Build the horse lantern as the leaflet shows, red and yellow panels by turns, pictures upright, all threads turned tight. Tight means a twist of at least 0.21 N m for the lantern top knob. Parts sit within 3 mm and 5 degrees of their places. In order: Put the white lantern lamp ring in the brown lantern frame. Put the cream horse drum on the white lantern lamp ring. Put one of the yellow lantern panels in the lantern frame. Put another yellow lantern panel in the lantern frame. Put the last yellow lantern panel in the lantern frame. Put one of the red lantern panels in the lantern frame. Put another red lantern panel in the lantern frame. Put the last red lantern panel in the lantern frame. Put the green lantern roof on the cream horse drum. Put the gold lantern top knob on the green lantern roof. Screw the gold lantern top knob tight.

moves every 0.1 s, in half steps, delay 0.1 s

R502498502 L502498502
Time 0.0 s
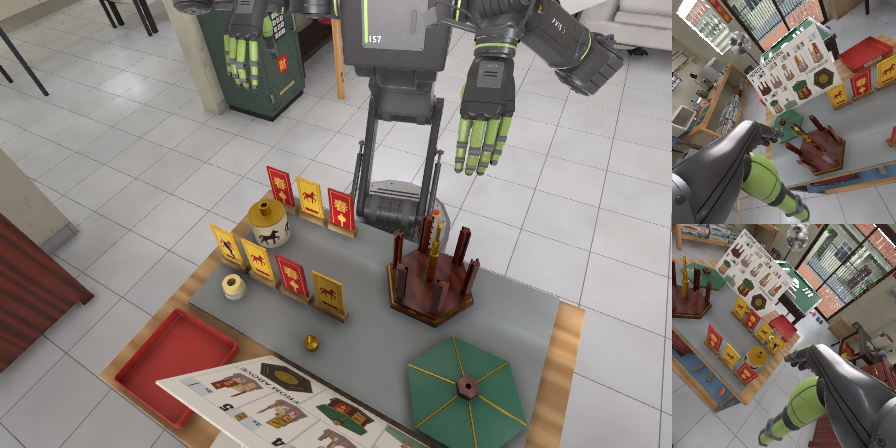C550 R456603441500600500470500405096t515488623i521606624m504606625r487607622l472604602e408586509 L550613379501600500529500596096t515512623i521394624m504394625r487393622l472396602e616607424

B502503499
B506509495
B512519491
B517528486
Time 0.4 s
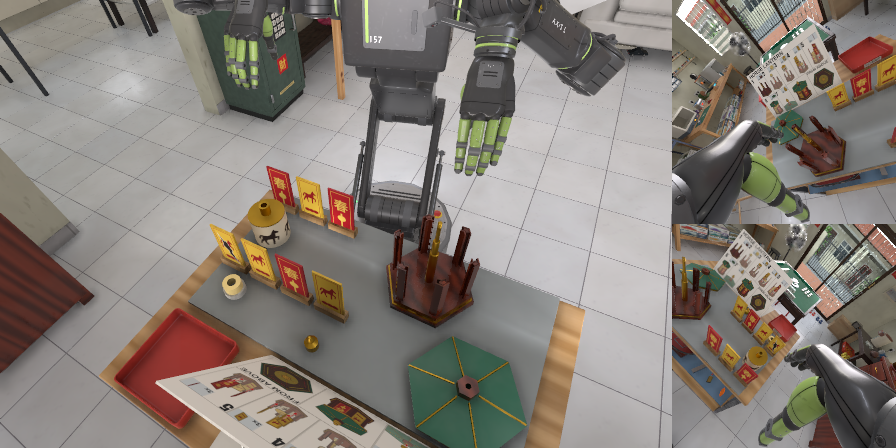C550 R456603441501600499469500405096t515488623i521606624m504606625r487607622l472604602e409586508 L550612377501600499530500595096t515512623i521394624m504394625r487393622l472396602e617607423

B523536482
B528543479
B532549476
B534553474
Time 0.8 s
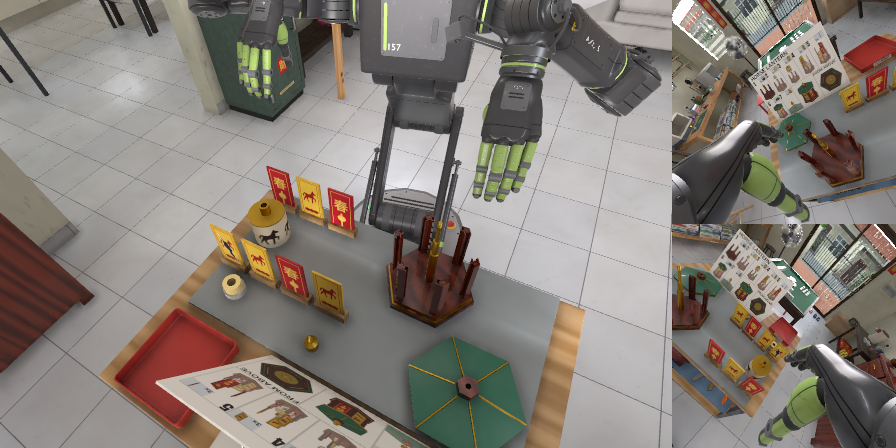C550 R465603429500600500464500407096t515488623i521606624m504606625r487607622l472604602e420585501 L555613361501600500535500594096t515512623i521394624m504394625r487393622l472396602e623607405

B535555473
B536556472
B536556472
B534553474
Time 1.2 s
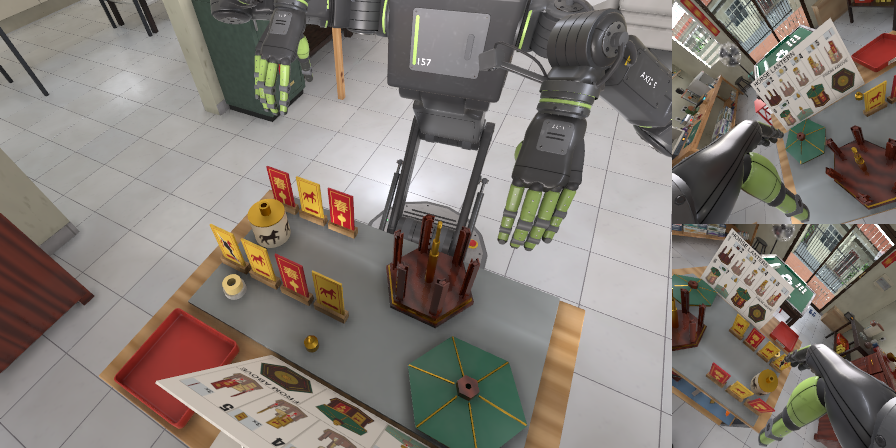C550 R475603414500600500456500410096t515488623i521606624m504606625r487607622l472604602e436586490 L559613338501600500543500590096t515512623i521394624m504394625r487393622l472396602e631607377

B532549476
B529544478
B524537482
B518528486
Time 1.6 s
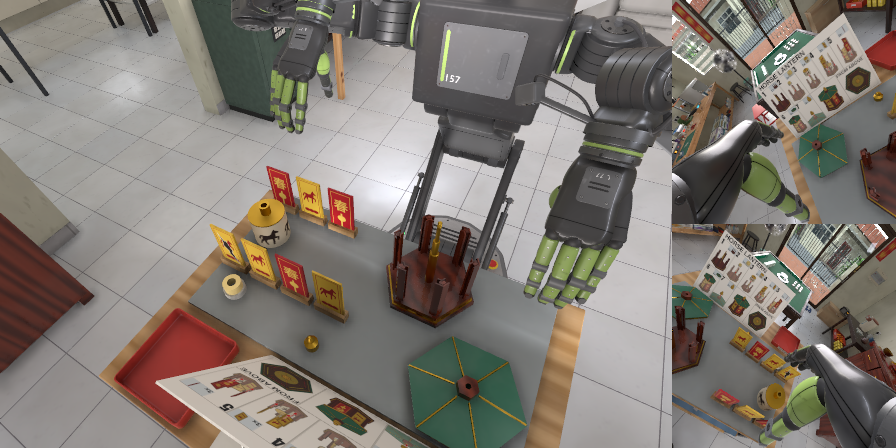C550 R484603399500600500450500413096t515488623i521606624m504606625r487607622l472604602e450586477 L562613317501600500549500587096t515512623i521394624m504394625r487393622l472396602e636607350

B512519490
B506511495
hold
hold
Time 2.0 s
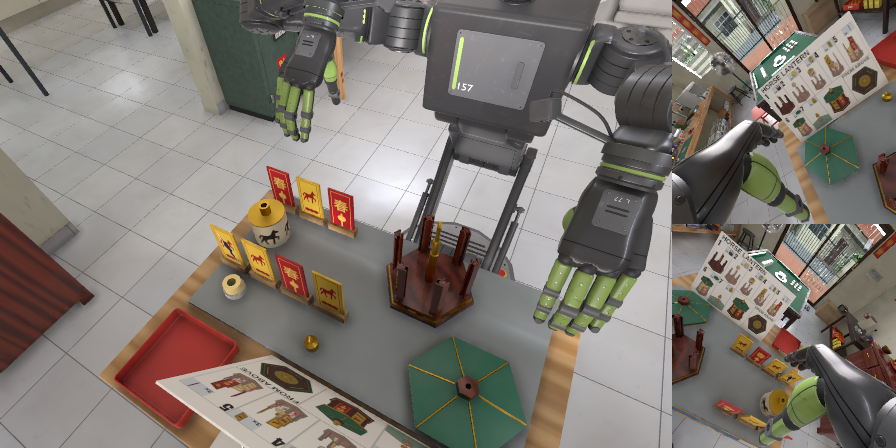C550 R486603394500600500448500415096t515488623i521606624m504606625r487607622l472604602e456586473 L562613311501600500551500586096t515512623i521394624m504394625r487393622l472396602e637607339

hold
hold
hold
hold
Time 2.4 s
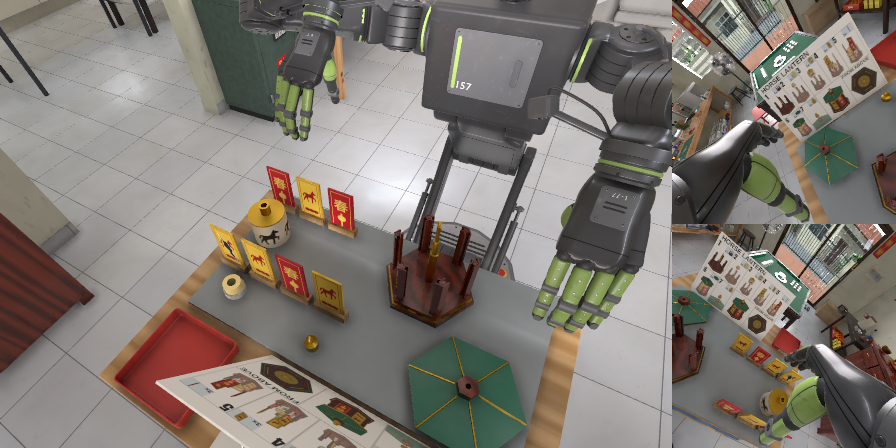C550 R486603394500600500448500415096t515488623i521606624m504606625r487607622l472604602e456586472 L562613311501600499551500586096t515512623i521394624m504394625r487393622l472396602e638607339

hold
hold
hold
hold
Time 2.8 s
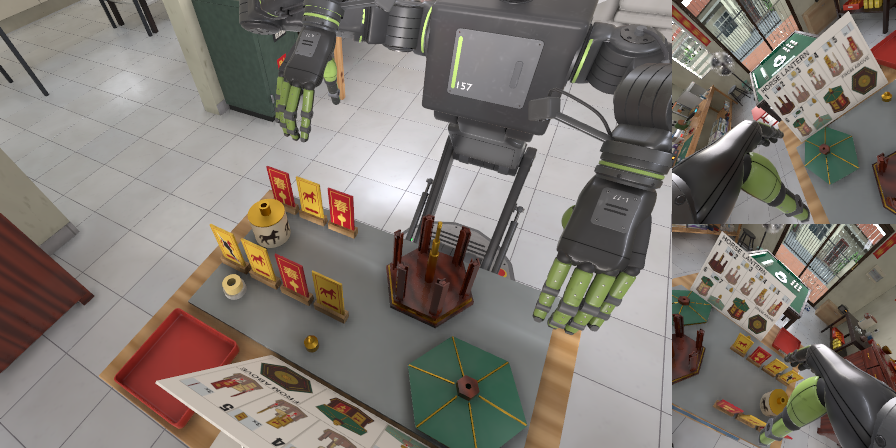C550 R486603394500600500448500415096t515488623i521606624m504606625r487607622l472604602e456586472 L562613311501600500551500586096t515512623i521394624m504394625r487393622l472396602e638607339

hold
Ri501500500r500492501l500499501
Ri502500500m501500500r500462496l502480507
Rm502500500r502437471l505448498
Ri502500500m502500500r502447450l507438471
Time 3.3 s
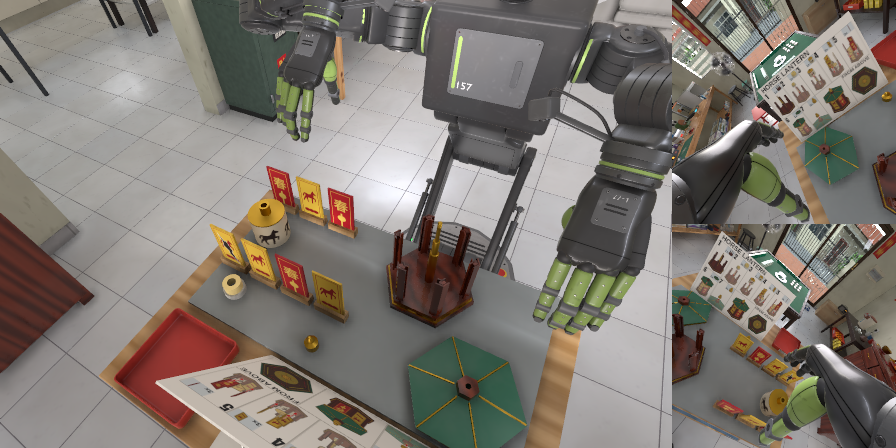C550 R486603394500600500448500415096t515488623i522605624m504606625r487581621l473592608e456586472 L562613311501600500551500586096t515512623i521394624m504394625r487393622l472396602e638607339

Rr502474451l505459452
Rr501495473l502486462
Rl500500482
hold
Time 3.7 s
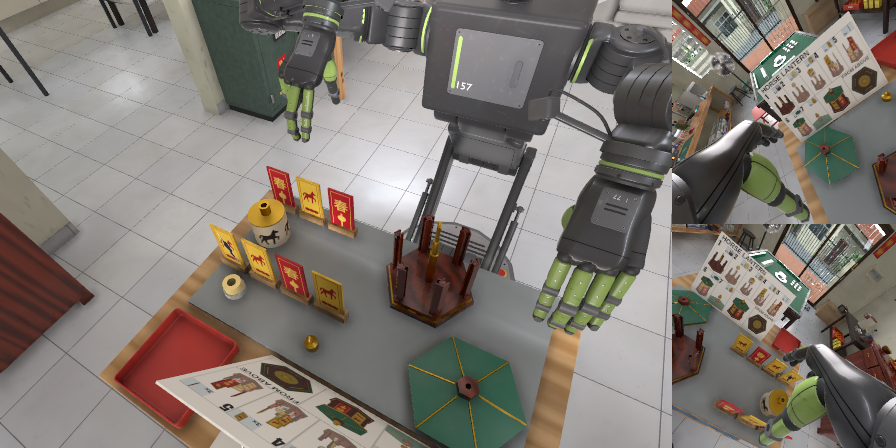C550 R486603394500600500448500415096t515488623i524605624m506606625r490540568l478538563e456586472 L562613311501600500551500586096t515512623i521394624m504394625r487393622l472396602e638607339

Rr500500499 Lm500501500
Li498500500m500515500r500508501l500501501
Rr500501499 Li496500500m500547485r500538496l502520507
Li495500500m501555465r502563471l505552498
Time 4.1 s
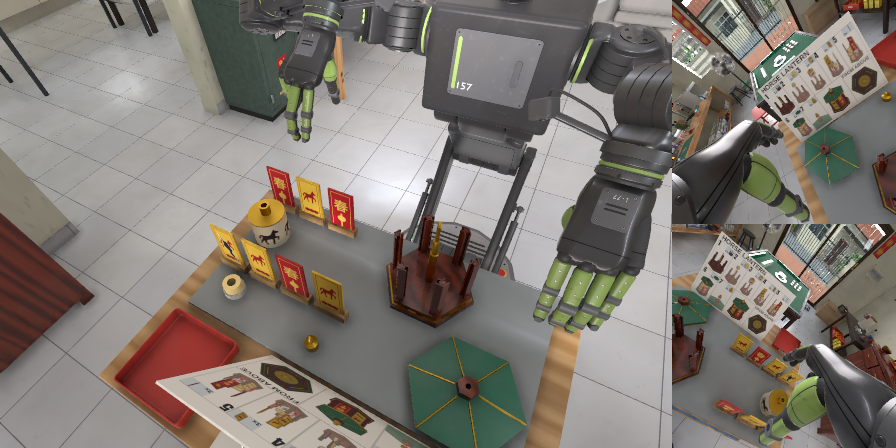C550 R486603394500600500448500415096t515488623i524605624m506606625r490540567l478538560e456586472 L562613311501600500551500586096t515512623i520394624m504404625r487399622l472397603e638607339

Lm502542453r502554450l507562471
Li498500500m502518464r502526452l505541452
Lm501505483r501505473l502514462
Lm501501495l500500482
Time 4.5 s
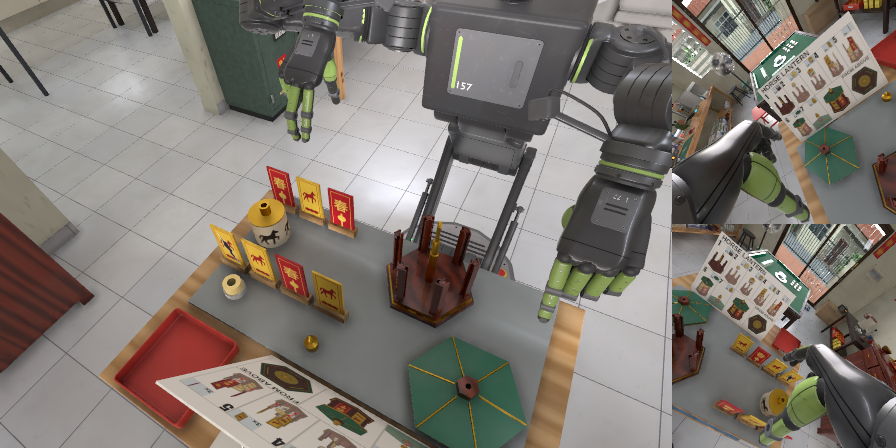C550 R486603394500600500448500415096t515488623i524605624m506606625r490540566l478538560e456586472 L562613311501600499551500586071t515512623i516396624m506456577r489460572l479462570e638607339

hold
Lm500500499r500500498 B501497500
B504488501
Lr500499499 B506481501
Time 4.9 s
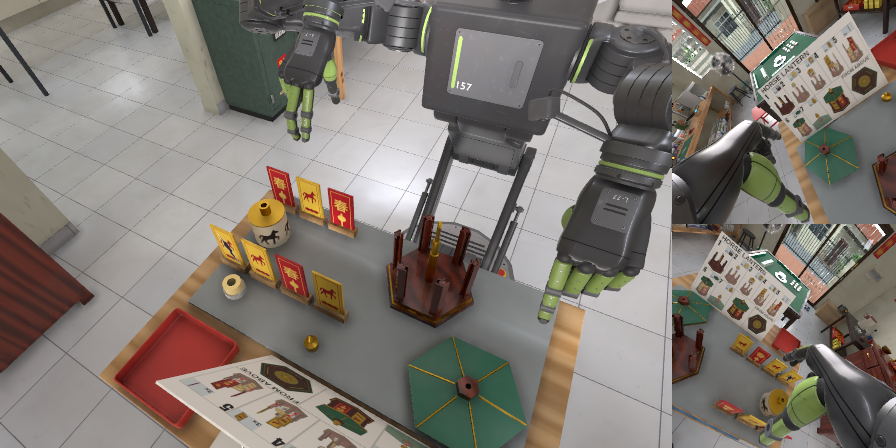C550 R486603394500600500448500415096t515488623i524605624m506606625r490540566l478538560e456586472 L562613311500600500551500586072t515512623i516395624m506456575r490460567l478462560e637607339

B506483501
hold
hold
hold
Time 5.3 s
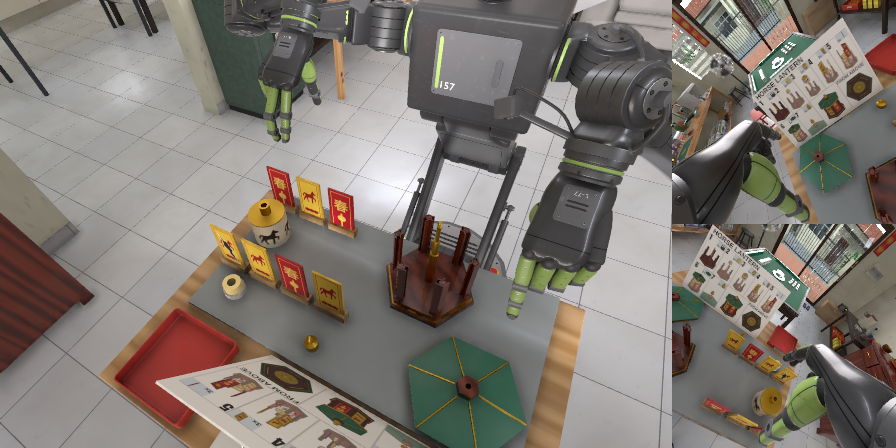C550 R477604396501600500448500415096t515488623i524605624m506606625r490540566l478538560e449586473 L553613313502600499551500586072t515512623i515395624m506457574r490460566l478462560e631607341

hold
hold
hold
hold
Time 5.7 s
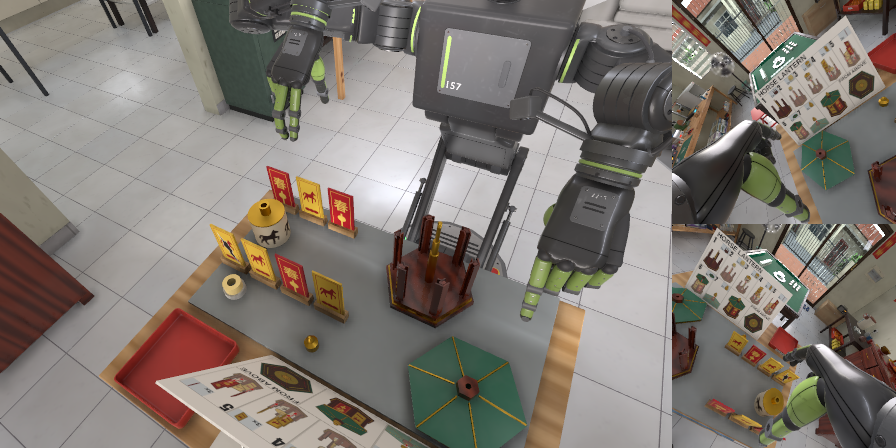C550 R480603395500600500448500414096t515488623i524605624m506606625r490540566l478538560e450586473 L557613312500600500551500586072t515512623i515395624m506457574r490460566l478462560e632607341

hold
hold
hold
hold
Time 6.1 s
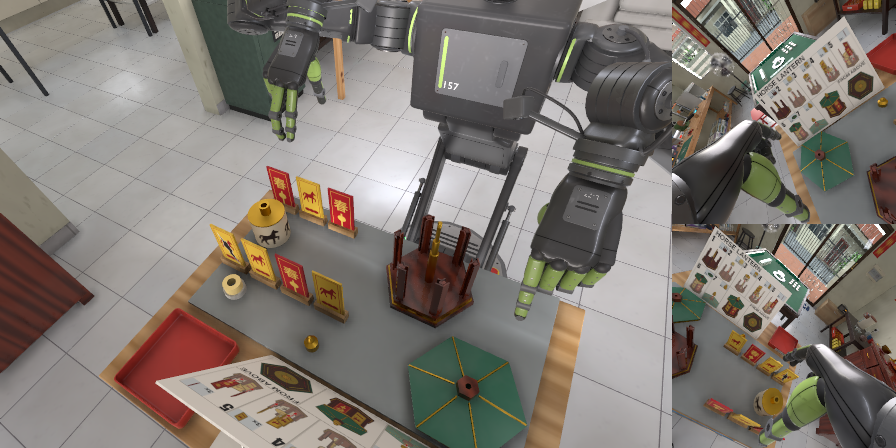C550 R479603395501600500448500415096t515488623i524605624m506606625r490540566l478538560e449586473 L556613312501600499551500586072t515512623i515395624m506457574r490460566l478462560e631607341

R504500501500500498500
R506502499501500494500
R512506500502500488500
R520508499502500482500
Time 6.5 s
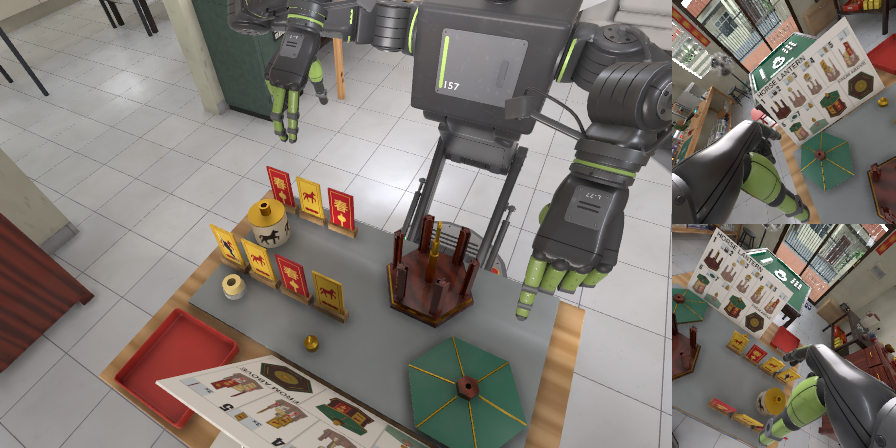C550 R481604395504600500448502415096t515488623i524605624m506606625r490540566l478538560e449586473 L556613312501600499551500586072t515512623i515395624m506457574r490460566l478462560e631607341

R527510497503500476500
R531512496504502470500
R535512495505502464500
R541510493505504460500
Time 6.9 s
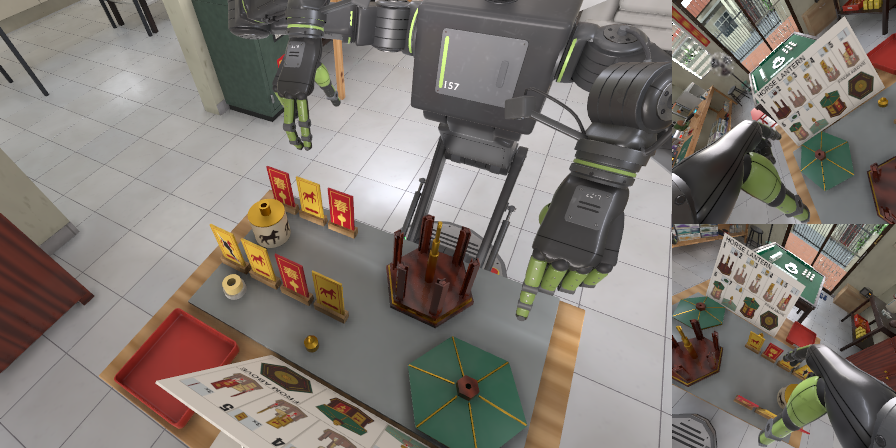C550 R487606394523597503449515415096t515488623i524605624m506606625r490540566l478538560e449588472 L556613312501600500551500586072t515512623i515395624m506457574r490460566l478462560e631607341

R547506494508506455500
R551500495509508447500
R553494493512508441500
R554488491514510437500
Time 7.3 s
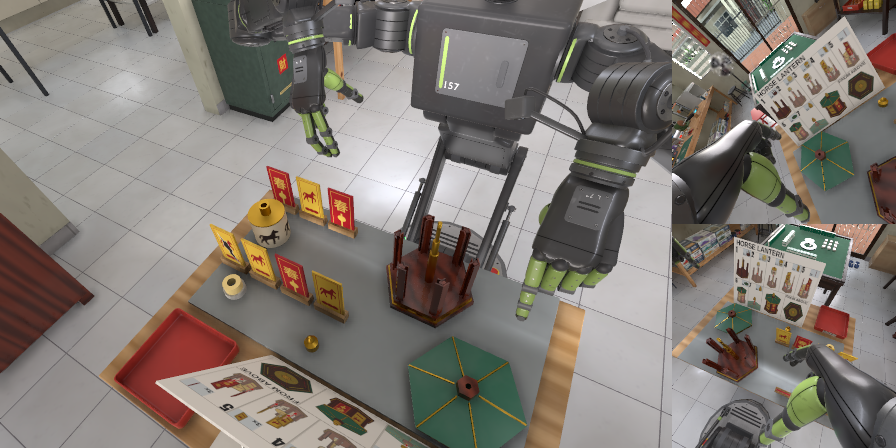C550 R498607392556582507455537419096t515488623i524605624m506606625r490540566l478538560e449591470 L556613312501600500551500586072t515512623i515395624m506457574r490460566l478462560e631607341

R554478489517514434500e499518492
R548466486520518428500e499520496
R541456483522520422500e499528496 L502498502
R529446478527520419500e499532494
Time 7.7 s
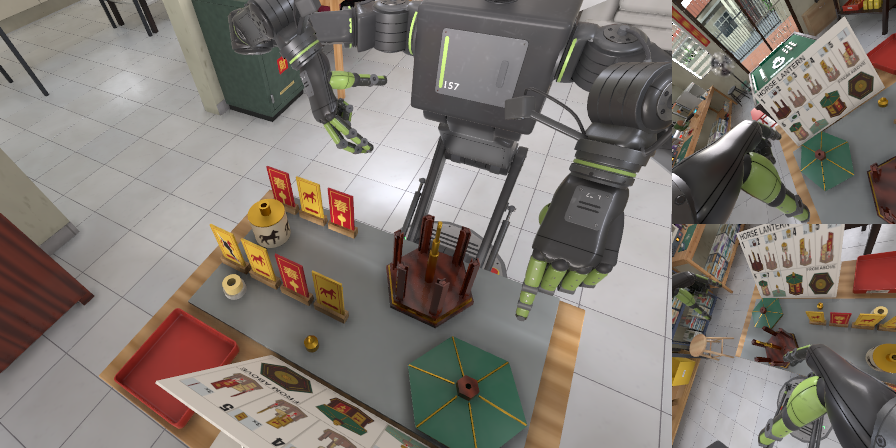C550 R511600389590542507474567430096t515488623i524605624m506606625r490540566l478538560e448596469 L556613312501600500551500586072t515512623i515395624m506457574r490460566l478462560e631607341

R516436472531522415500e501530494
R497430465536524412500
R475430458538524408500
R454430452541524405500
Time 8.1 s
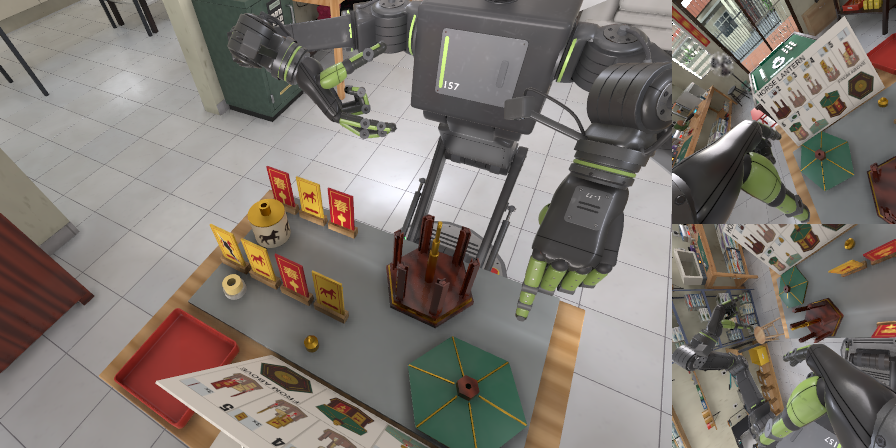C550 R512584382598479493515586451096t515488623i524605624m506606625r490540566l478538560e448602468 L556613312501600500551500586072t515512623i515395624m506457574r490460566l478462560e631607341

R431438444545524401500
R405450439550524398500e504538503
R384464434552522394500e504534503
R364482430550522394500e504534497
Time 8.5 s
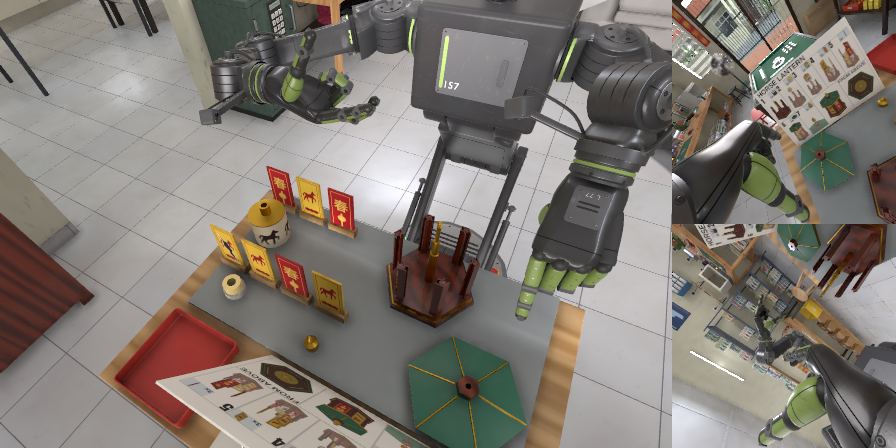C550 R493570368556427460569567472096t515488623i524605624m506606625r490540566l478538560e449611467 L556613312501600499551500586072t515512623i515395624m506457574r490460566l478462560e632607341

R349500420551522388500e508538489
R341514406552524384500e510532473
R354528398551524390500e510518455
R383538396548522397500e511506445
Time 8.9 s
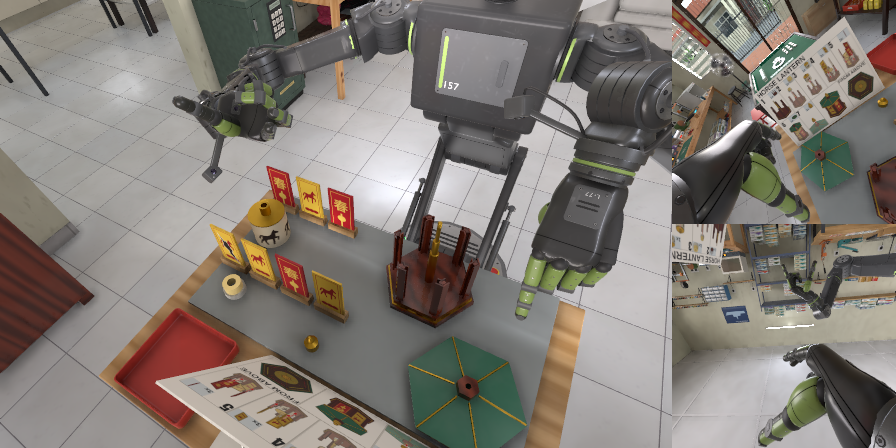C550 R457571347482433428596504473096t515488623i524605624m506606625r490540566l478538560e450617465 L556613312501600499551500586072t515512623i515395624m506457574r490460566l478462560e631607341

R414544404547520407500e514502439
R437558411548516412500e518502438
R458568422545514415500
R481578431545510415500
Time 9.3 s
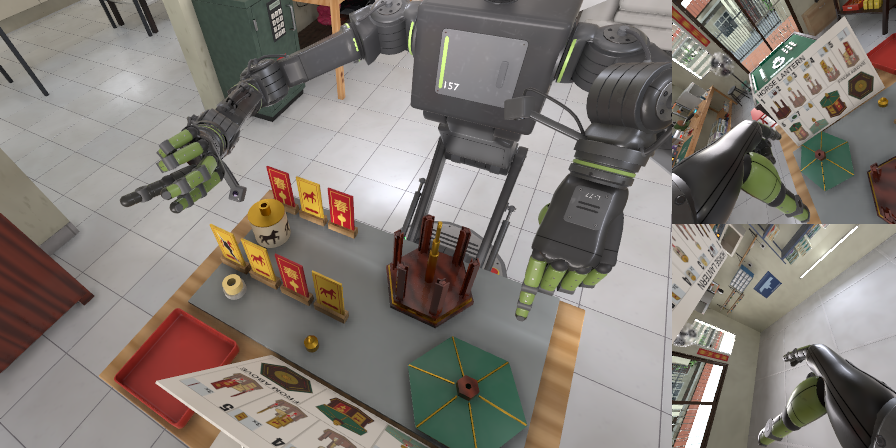C550 R437585326444489418576455453096t515488623i524605624m506606625r490540566l478538560e453618452 L556613312501600499551500586072t515512623i515395624m506457574r490460566l478462560e631607341

R504584442547508417500e522488438
R522582454549508422500e524486441
R539582465548506428500e525484445
R541574481547506434500
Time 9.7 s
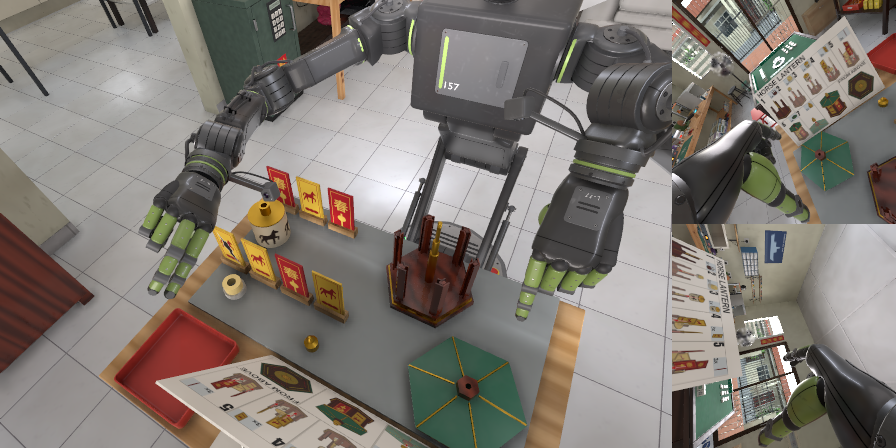C550 R438607314451551429538440430096t515488623i524605624m506606625r490540566l478538560e457615440 L556613312501600499551500586072t515512623i515395624m506457574r490460566l478462560e632607341

R533566498548508440500
R514552518549510452500
R487538537547510462500
R462524556544510470500
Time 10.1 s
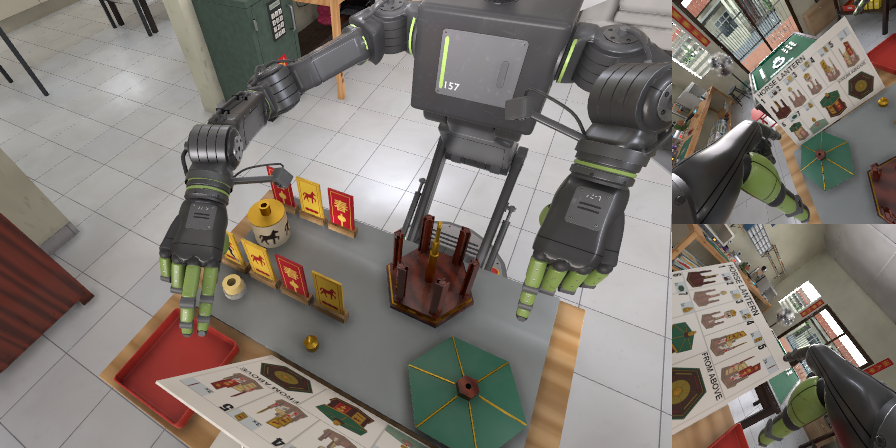C550 R444622316477587457511458410096t515488623i524605624m506606625r490540566l478538560e462611432 L556613312501600500551500586072t515512623i515395624m506457574r490460566l478462560e632607341

R449512568540510475500
R448502574533506476500
R456494575529504476500
R468488572525500477500
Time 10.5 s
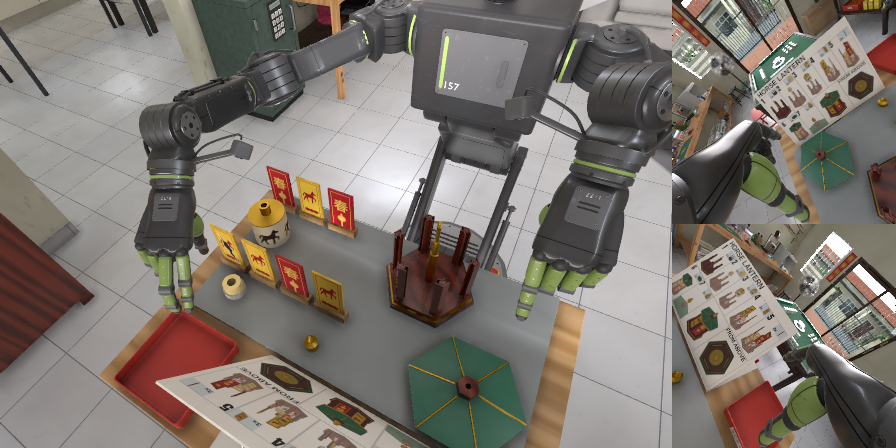C550 R434626331494599484500484401096t515488623i524605624m506606625r490540566l478538560e462604430 L556613312501600500551500586072t515512623i515395624m506457574r490460566l478462560e632607341

R479484568521498479500e502462502
R486484561517496478500
R491480555513496479500
R500482548511496481500
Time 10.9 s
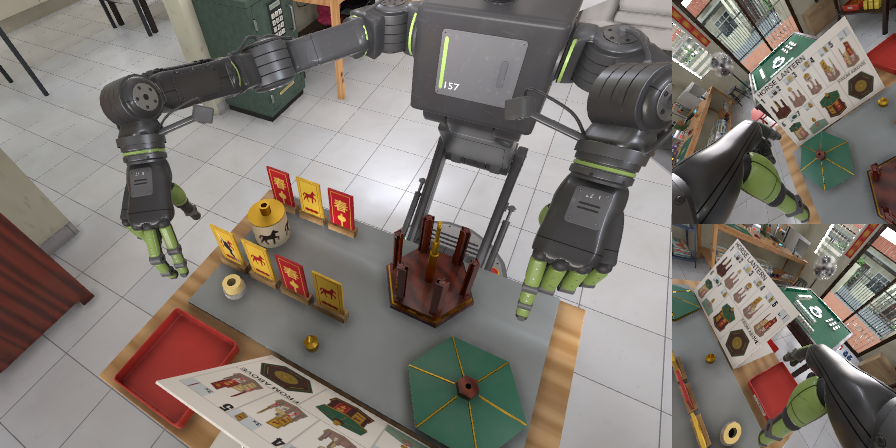C550 R430623345512599498500498400096t515488623i524605624m506606625r490540566l478538560e462596431 L556613312501600500551500586072t515512623i515395624m506457574r490460566l478462560e632607341

R500482544508496485500
R501482538504496486500
R502484531504496488500
R505488523503496492500
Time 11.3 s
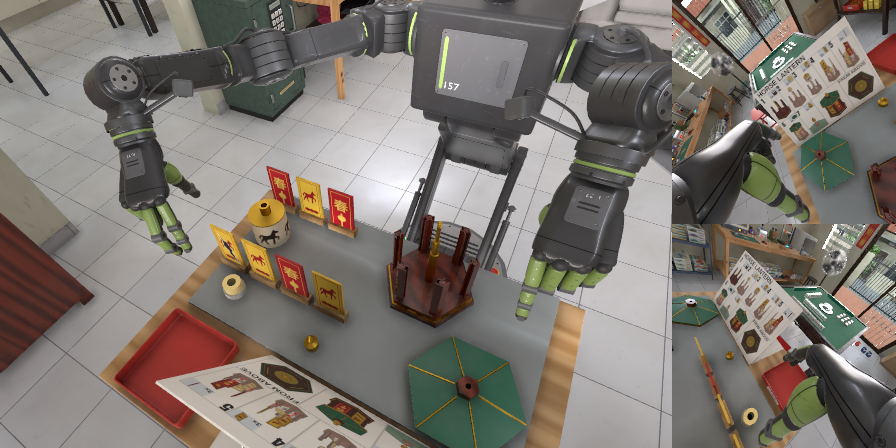C550 R430619354523597503503502400096t515488623i524605624m506606625r490540566l478538560e461593432 L556613312501600500551500586072t515512623i515395624m506457574r490460566l478462560e632607341

R506492515501496494500
R505496511
hold
hold
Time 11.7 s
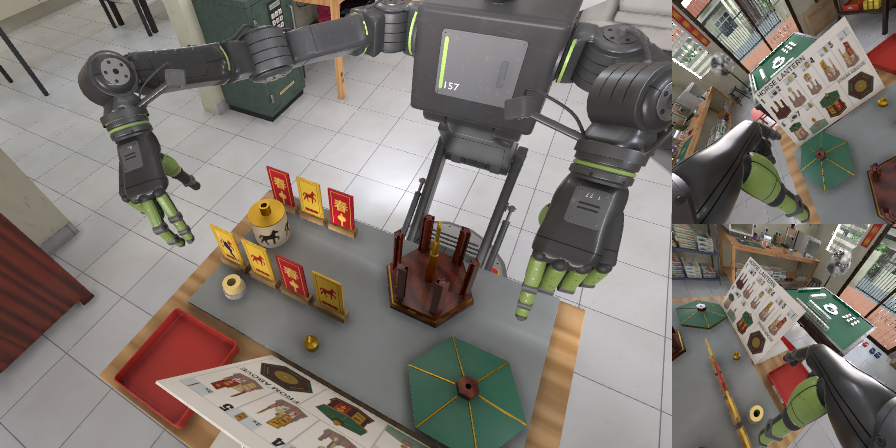C550 R431618356526596504505503400096t515488623i524605624m506606625r490540566l478538560e462592432 L556613312501600500551500586072t515512623i515395624m506457574r490460566l478462560e632607341

hold
hold
R503528504t500503501i500496501m500496500 L514506504505500509500t500497501i500503501
R503560504t500512501i500485501m500488500 L527518508512500520500t500488501i500511501
R503584504m500488500e482554528 L539534509517500526500i500511501
